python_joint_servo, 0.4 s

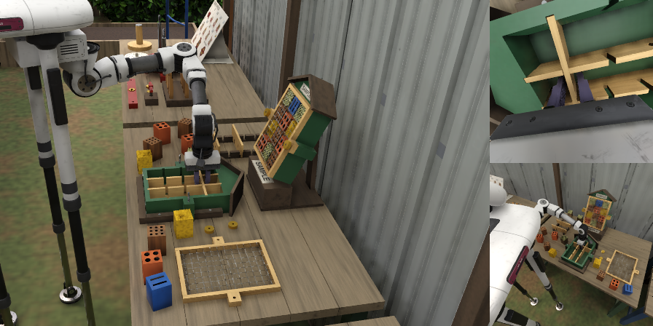R joints 1 97 105 113 89 73 -3, 494 -374 809, 0 0 -100, -94 34 0, 22. Torso joints 617. Base. Camera -198 -1605 1730, 49 71 -51, 84 -54 6
arm.servo_j([0.021, 1.694, 1.830, 1.972, 1.555, 1.282, -0.054])
arm.gripper.move(0.022)
torso.move(0.617)
base.move(0.000, 0.000, 0.000)

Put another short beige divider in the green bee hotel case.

arm.servo_j([-0.046, 1.771, 1.725, 1.991, 1.446, 1.347, 0.005])
arm.gripper.move(0.015)
